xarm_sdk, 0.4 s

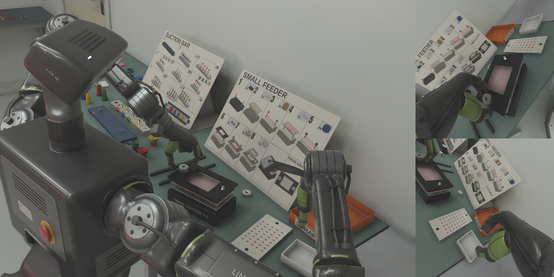R 382 -327 963, 1 1 -100, 90 43 1, 40, tips 15 19 124, 23 74 125, 6 74 125, -10 40 66, -21 40 59. L 382 52 910, 0 1 -100, -83 55 1, 33, tips 15 -22 124, 24 -70 125, 7 -71 125, -10 -41 65, -22 -39 59. Base. Camera -315 -624 1563, 66 56 -50, 67 -74 5
right.set_servo_cartesian([381.6, -326.8, 963.4, 179.5, -0.2, 115.4])
right.set_gripper_position(356)
right.move_thumb(15.0, 19.1, 124.5)
right.move_index(23.2, 74.2, 125.3)
right.move_middle(6.0, 74.4, 124.9)
right.move_ring(-9.6, 40.4, 65.6)
right.move_little(-21.0, 39.6, 59.1)
left.set_servo_cartesian([382.1, 51.9, 910.5, 179.7, 0.7, -123.7])
left.set_gripper_position(296)
left.move_thumb(15.3, -22.2, 123.9)
left.move_index(24.0, -70.3, 124.8)
left.move_middle(6.5, -71.0, 124.8)
left.move_ring(-10.3, -41.3, 64.7)
left.move_little(-21.7, -39.2, 58.5)
base.move(0.0, 0.0, 0.0)

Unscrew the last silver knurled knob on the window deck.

right.set_servo_cartesian([381.8, -327.5, 963.0, 179.6, -0.1, 115.4])
right.set_gripper_position(355)
right.move_thumb(14.9, 19.2, 124.5)
right.move_index(23.3, 74.9, 125.2)
right.move_middle(6.0, 74.3, 124.8)
right.move_ring(-9.6, 40.4, 64.9)
right.move_little(-21.6, 39.5, 58.5)
left.set_servo_cartesian([382.9, 50.7, 910.8, 179.8, 0.2, -152.9])
left.move_thumb(14.8, -21.6, 124.0)
left.move_ring(-10.3, -40.2, 65.6)
left.move_little(-21.4, -39.3, 58.6)
base.move(0.1, 0.1, 0.0)
